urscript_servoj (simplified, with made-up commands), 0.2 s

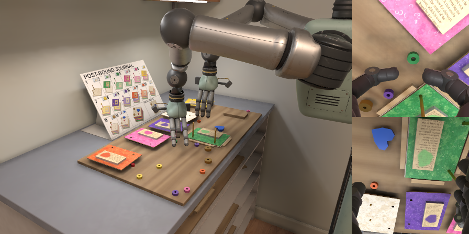R joints 111 18 -111 107 -70 15 78, 484 -55 985, 1 0 -100, -16 99 0, 123, tips 0 -72 145, 23 69 147, 0 69 146, -23 69 146. L joints 104 20 -119 94 -65 11 -67, 543 105 908, 0 0 -100, 63 -77 0, 28, tips 0 24 129, 23 -102 129, 0 -22 131, -23 -103 129. Torso joints 750. Base. Camera 49 948 1373, 47 -80 -37, -86 -51 1
right: servoj([1.9419, 0.3192, -1.9433, 1.8654, -1.2259, 0.2549, 1.3622])
right: rq_move(7)
right: set_thumb([0.000, -0.072, 0.145])
right: set_index([0.023, 0.069, 0.147])
right: set_middle([0.000, 0.069, 0.146])
right: set_ring([-0.023, 0.069, 0.146])
left: servoj([1.8083, 0.3461, -2.0732, 1.6431, -1.1384, 0.1858, -1.1736])
left: rq_move(199)
left: set_thumb([0.000, 0.024, 0.129])
left: set_index([0.023, -0.102, 0.129])
left: set_middle([0.000, -0.022, 0.131])
left: set_ring([-0.023, -0.103, 0.129])
set_torso([0.750])
set_base([0.000, 0.000, 0.0000])

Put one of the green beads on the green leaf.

right: servoj([1.9729, 0.3905, -2.0090, 1.8211, -1.2109, 0.2829, 1.0836])
right: rq_move(8)
right: set_thumb([0.000, -0.071, 0.145])
right: set_middle([0.000, 0.068, 0.147])
left: servoj([1.8091, 0.3475, -2.0731, 1.6451, -1.1383, 0.1855, -1.1734])
left: set_thumb([0.000, 0.023, 0.129])
left: set_ring([-0.023, -0.102, 0.129])
